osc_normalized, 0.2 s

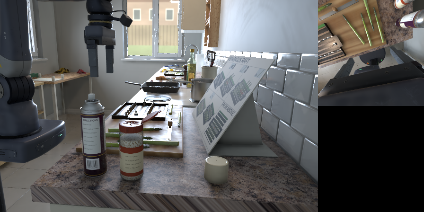R 453 -110 222, 0 0 -100, 0 -100 0, 110. Base. Camera 716 -774 285, -14 96 -23, 99 15 1

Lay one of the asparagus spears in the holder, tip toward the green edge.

[0.003, 0.003, -0.001, 0.000, 0.000, 0.000, -1.00, 0.151, 0.028, 0.073]
